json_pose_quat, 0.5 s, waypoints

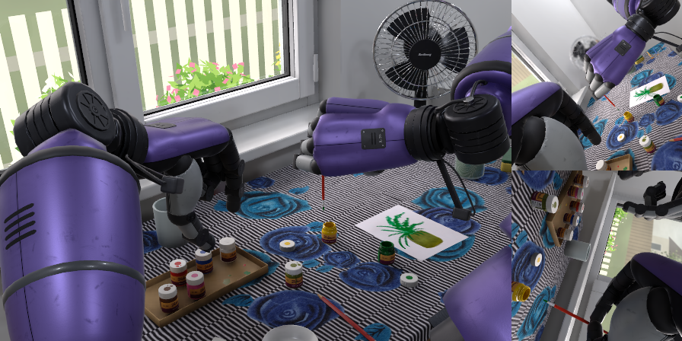R 766 -23 166, 82 -40 -41, 47 88 10, 0, tips 29 71 196, 32 92 198, 11 78 113, -18 74 100, -38 72 91. L 701 279 172, 12 -32 -94, -32 89 -34, 34, tips 26 -40 218, 27 -125 219, 11 -76 130, -17 -71 116, -37 -68 104. Camera 19 740 610, 72 -57 -40, -64 -77 -5
{"right": {"position": [0.766, -0.023, 0.166], "rotation": [0.538, 0.232, 0.806, -0.090], "gripper": 0.000, "thumb": [0.029, 0.071, 0.196], "index": [0.032, 0.092, 0.198], "middle": [0.011, 0.078, 0.113], "ring": [-0.018, 0.074, 0.100], "little": [-0.038, 0.072, 0.091]}, "left": {"position": [0.701, 0.279, 0.172], "rotation": [0.031, -0.170, 0.970, -0.168], "gripper": 0.034, "thumb": [0.026, -0.040, 0.218], "index": [0.027, -0.125, 0.219], "middle": [0.011, -0.076, 0.130], "ring": [-0.017, -0.071, 0.116], "little": [-0.037, -0.068, 0.104]}}

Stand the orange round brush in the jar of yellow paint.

{"right": {"position": [0.769, -0.019, 0.159], "rotation": [0.549, 0.214, 0.803, -0.085], "thumb": [0.030, 0.076, 0.194], "index": [0.033, 0.087, 0.196], "little": [-0.037, 0.071, 0.092]}, "left": {"position": [0.701, 0.279, 0.173], "rotation": [0.030, -0.170, 0.970, -0.169], "thumb": [0.027, -0.040, 0.217], "index": [0.026, -0.125, 0.219], "little": [-0.038, -0.069, 0.104]}}
